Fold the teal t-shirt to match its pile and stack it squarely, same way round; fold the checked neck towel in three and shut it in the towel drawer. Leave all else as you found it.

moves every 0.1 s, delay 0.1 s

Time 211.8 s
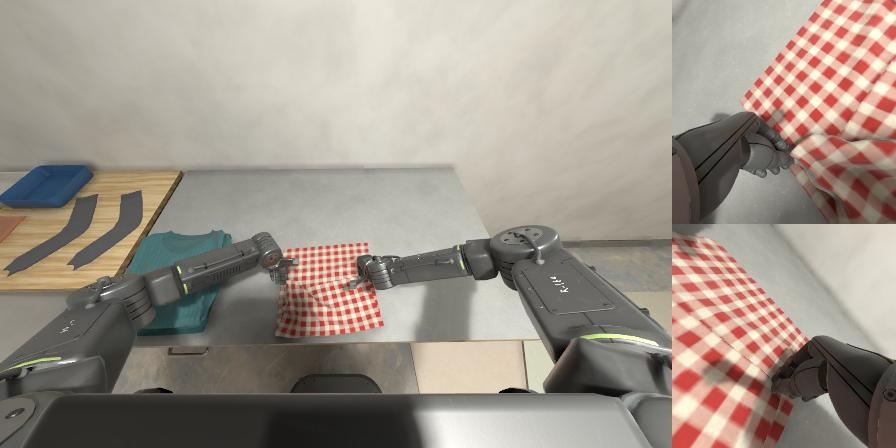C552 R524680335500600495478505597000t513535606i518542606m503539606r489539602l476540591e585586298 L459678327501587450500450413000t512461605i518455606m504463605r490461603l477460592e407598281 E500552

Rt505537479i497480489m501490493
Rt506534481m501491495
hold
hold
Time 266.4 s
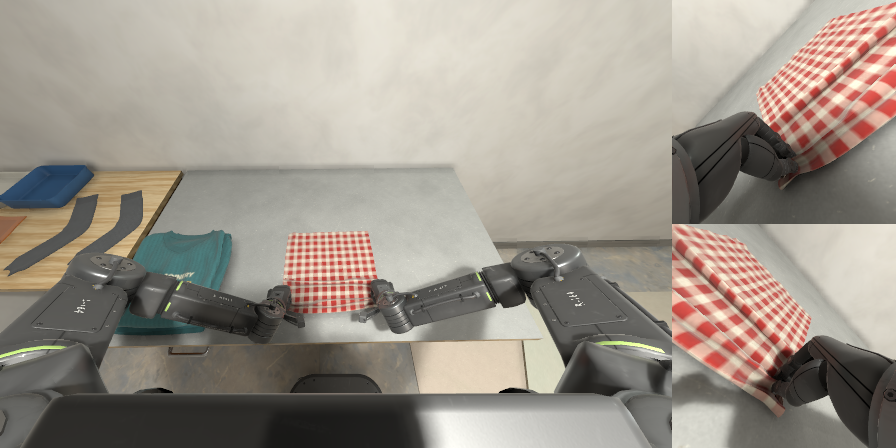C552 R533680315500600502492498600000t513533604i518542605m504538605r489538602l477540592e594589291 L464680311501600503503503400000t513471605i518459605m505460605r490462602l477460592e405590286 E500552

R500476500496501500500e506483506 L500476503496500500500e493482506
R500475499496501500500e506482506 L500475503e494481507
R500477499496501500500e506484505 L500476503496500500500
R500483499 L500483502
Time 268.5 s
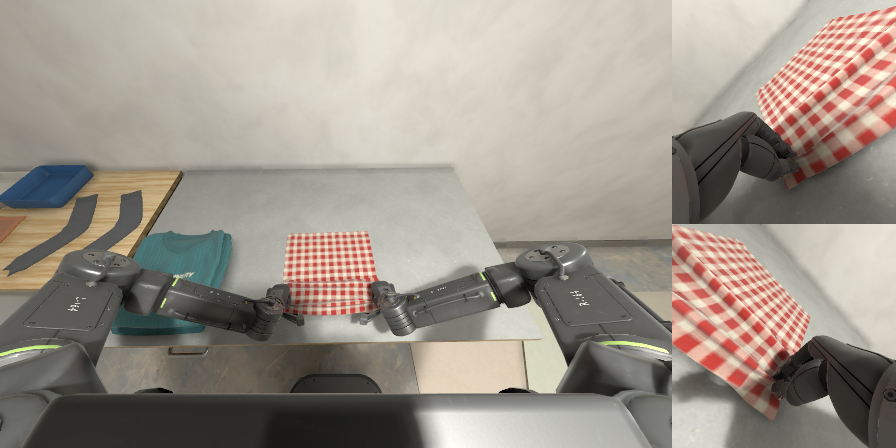C552 R533678313501600501492499600000t513533604i518542605m504538605r489538602l477540592e595588290 L464677310501600500503500400000t513471605i518459605m505460605r490462602l477460592e404588286 E500552

R500502503
hold
L500500499
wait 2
R500501499t503527486i498484492m501494496r500503501l499503500
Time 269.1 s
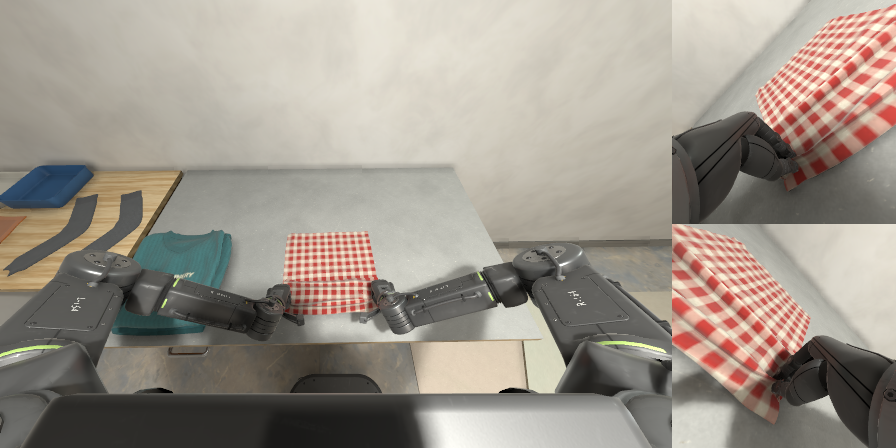C552 R533679315501600502492498600000t513533604i518542605m504538605r489538602l477540592e594589290 L464678310501600500503500400000t513471605i518459605m505460605r490462602l477460592e404588286 E500552

R500502498t501508496i500502499m499510500r499510502l497512502
Rt499484501i500521501m500528503r498527502l499527501
Rt499474501i500525500m499530501r500526501l501527500
Rt500472501i499522499m502525499r501517499l502517498
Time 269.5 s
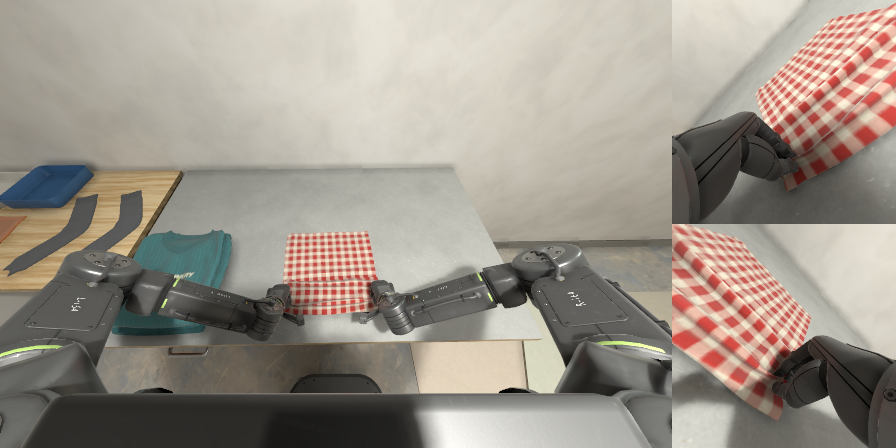C552 R533680314501600502492498600013t513528604i518554606m503554606r488557604l474559594e594589290 L464678310501600500503500400000t513471605i518459605m505460605r490462602l477460592e404588286 E500552

Rt500485500i499515498m502518497r502507498l502508498
R500500499t500493500i500505500m502511498r501505498l501504499
Rt500498500i500501500m501504499r500504499
Rt500501500m499497501
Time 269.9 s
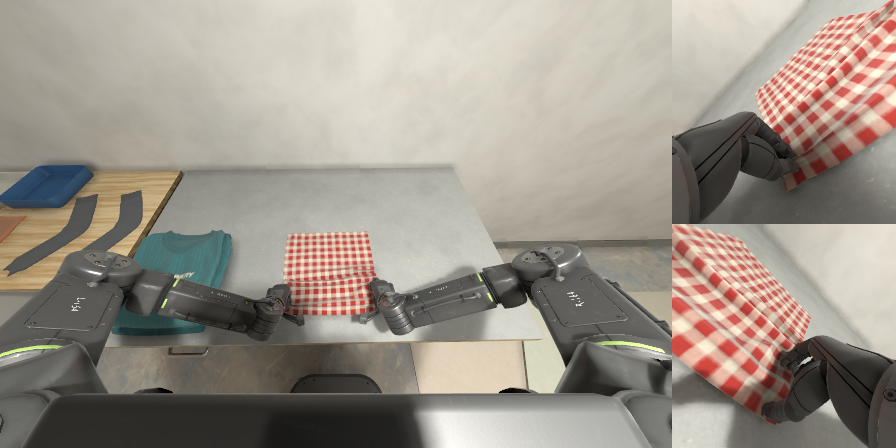C552 R533680314501600502492498600054t513507604i517572605m504575604r490569602l476571592e594589290 L464678310501600500503500400000t513471605i518459605m505460605r490462602l477460592e404588286 E500552

Rt500503500m499499501r500499500l501499500
Rt500509500i500497500m499498501r500497500l500497500
Rt501515499i500493500m500497501
R500499498m500496500r500497500l500498500
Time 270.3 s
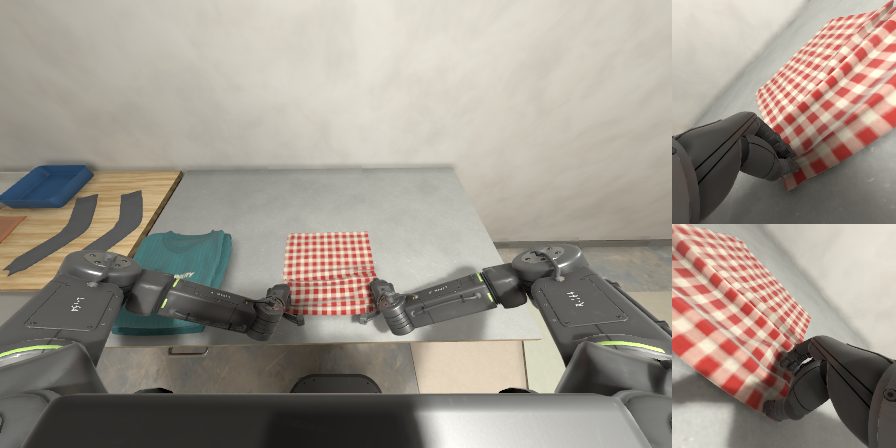C552 R533680314501600502492498600047t513512604i518569605m504574605r489569602l477570592e594589290 L464678310501600500503500400000t513471605i518459605m505460605r490462602l477460592e404588286 E500552

Rt500506499m500496500r500496500l500496500
Ri500497500m500496500r500494500l500494500
Rm500496500r500495500
Rt500498501r500496500l500497500
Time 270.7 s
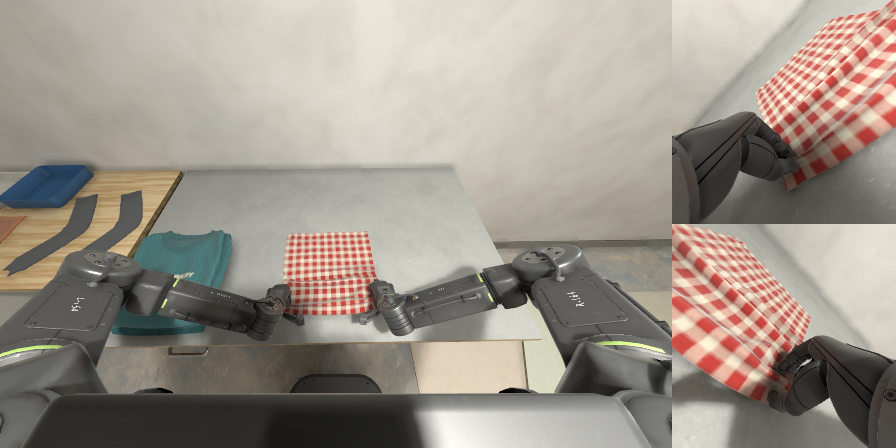C552 R533680314501600502492498600032t513521603i518563605m504569605r489563602l477565592e594589290 L464678310501600500503500400000t513471605i518459605m505460605r490462602l477460592e404588286 E500552

R500500499l500498500
Rr500498500l500498500
Rm500499500
Rl500499500
Rr500499500l500499500
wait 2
R500496499500499500500
R500493500500498500500t500499500
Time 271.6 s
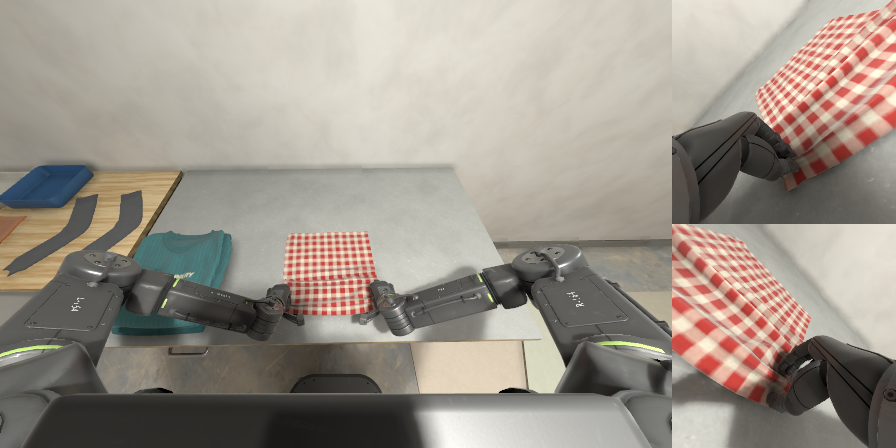C552 R533680314501600502492498600032t513519604i518562605m504567605r490559602l476561592e594589290 L464678310501600500503500400000t513471605i518459605m505460605r490462602l477460592e404588286 E500552

R500490502500497500500
R500490504500497500500
R499493507500497500500t500492500i500505500m500501500r500509500l501508500
R499497510500497500500t500490500i500508500m500504500r500511500l501510500
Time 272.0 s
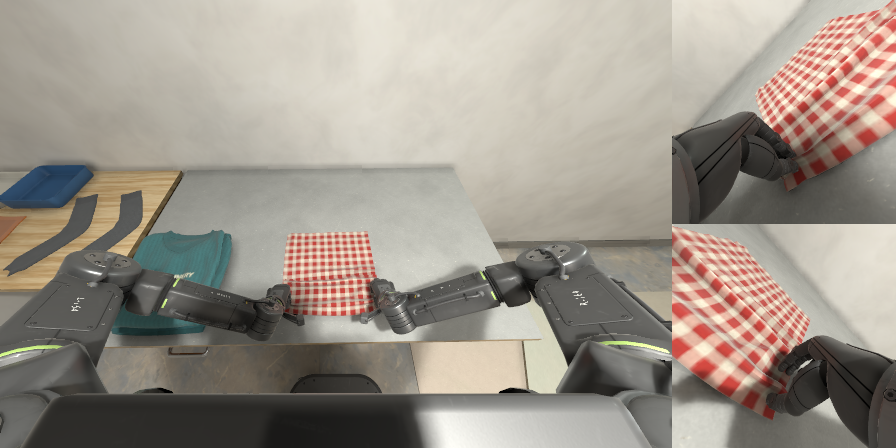C552 R533677314501600502489498599033t513518604i518562605m504566605r490559602l476561592e595588290 L464678310501600500503500400000t513471605i518459605m505460605r490462602l477460592e404588286 E500552

R499503510r500510500e495498505
R499507508l500505499e494501504
R500510504t500498500e493504502
R500510501e495505501
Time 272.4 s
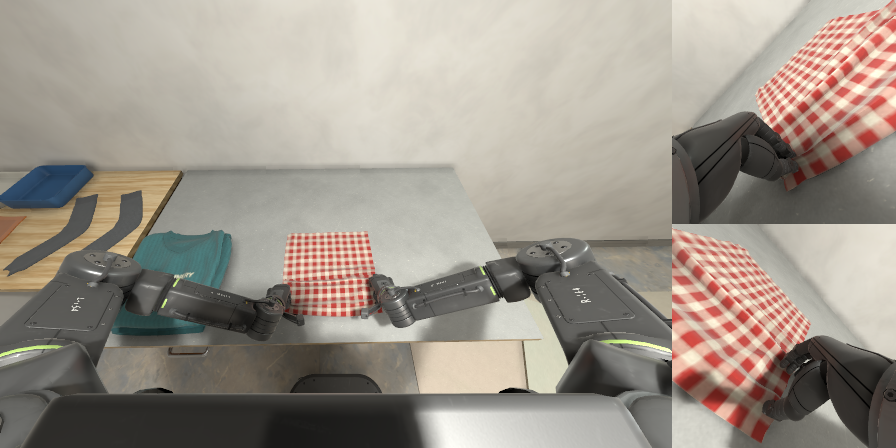C552 R533677317501600502487498599047t513509604i518570605m504570605r489570602l477571592e595587292 L464678310501600500503500400000t513471605i518459605m505460605r490462602l477460592e404588286 E500552

R500507499
R500504499
hold
hold
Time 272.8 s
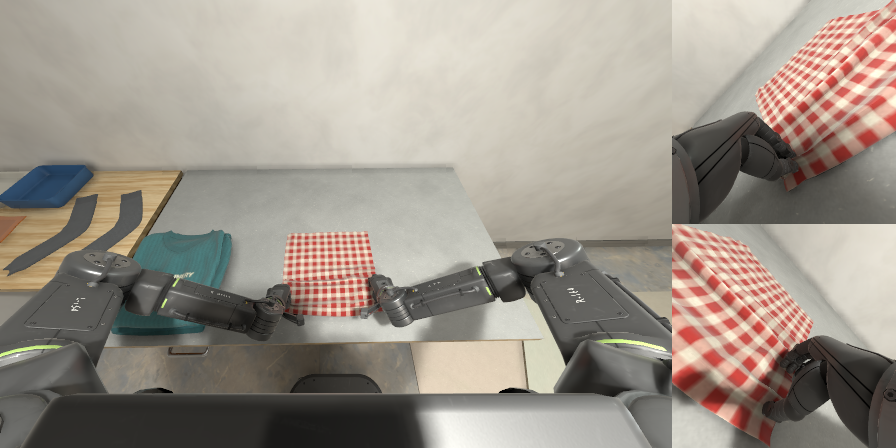C552 R533680318501600502487498599049t512508604i518570605m504570605r489571602l477573591e594588292 L464678310501600500503500400000t513471605i518459605m505460605r490462602l477460592e404588286 E500552

hold
R501498498501499500500t500504500i500498500m500499500r500495500l500495500
R501494496501498500500t501511499i500494500m500498500r500494500l500493500e507500495
R501493493t501518498i500491500m500496500e509502492
R501495490t501516498i500491500m500495500r500496500l500496500e509504490
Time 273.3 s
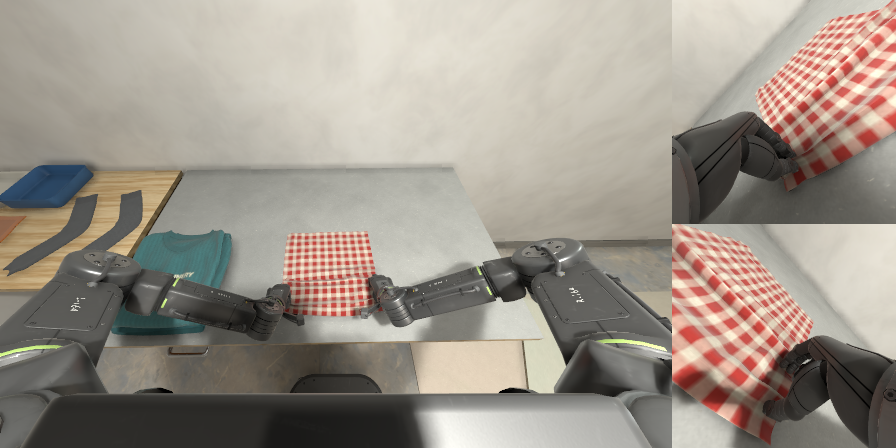C552 R533679318501600502486498599044t513512604i518568605m504569605r489567602l477568591e594587292 L464678310501600500503500400000t513471605i518459605m505460605r490462602l477460592e404588286 E500552

R501501491t499492501i500503500m500500501r500503500l500503500
R500507494m500502500l500503500
R500507497l500503500
Rl500502500
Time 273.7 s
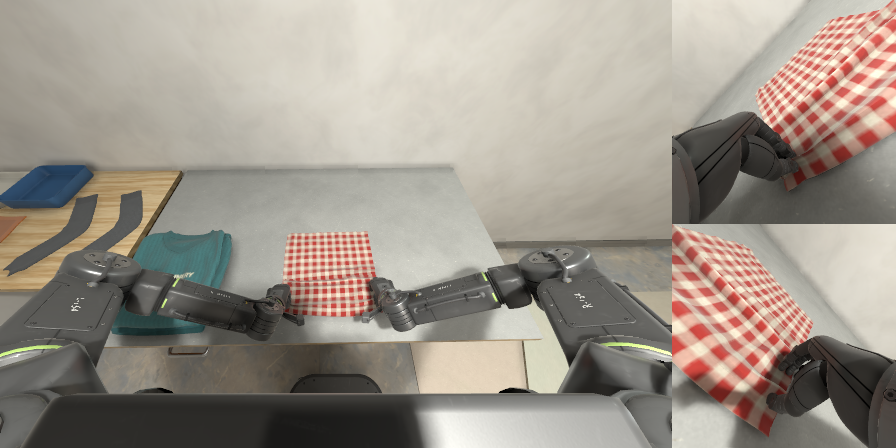C552 R533679316501600502485498599034t513519604i518564605m504567605r489566602l477567591e596589289 L464678310501600500503500400000t513471605i518459605m505460605r490462602l477460592e404588286 E500552

Ri500501500
Rt501497500
R500499499
Rt502496500
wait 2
R500500499
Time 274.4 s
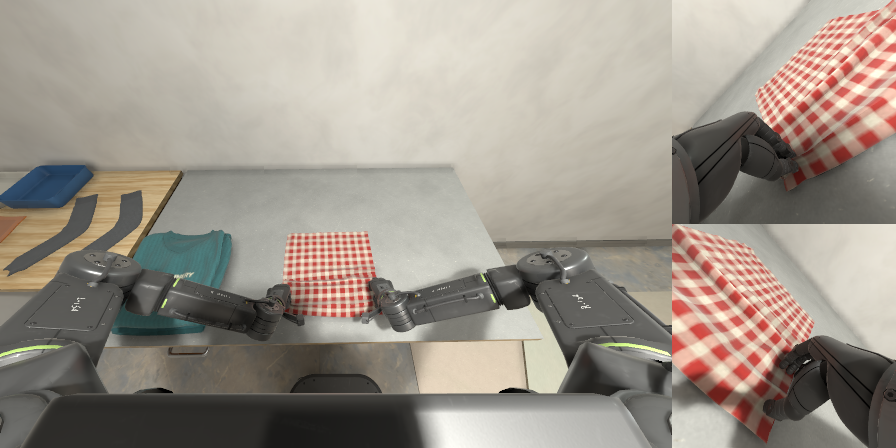C552 R533680315501600502485498599045t513510604i518568605m504568605r489568602l477570591e596590289 L464678310501600500503500400000t513471605i518459605m505460605r490462602l477460592e404588286 E500552

Rt500505500i500495500m500496500r500496500l500494500
R500502500r500495500
R500503501501500501500t499505500i500495500m500495500r500495500l500494500
R500503501t500505500i500495500m500495500r500495500l500494500
Ri500495500r500495500l500494500
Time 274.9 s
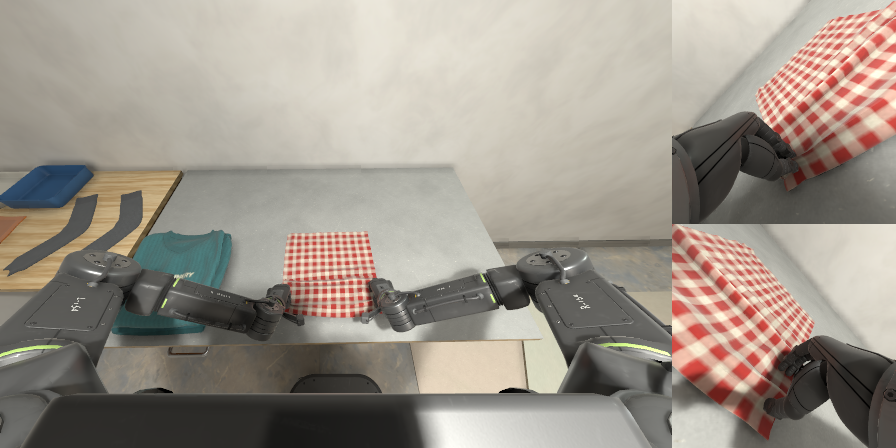C552 R533680316500600502485498599039t513512604i518563605m504564605r489564602l477564591e596590289 L464678310501600500503500400000t513471605i518459605m505460605r490462602l477460592e404588286 E500552

Ri500495500m500496500r500495500l500495500
Ri500495500m500496500r500495500l500495500
Rt500506500i500495500m500496500r500495500l500495500
Ri500495500m500496500r500495500l500495500
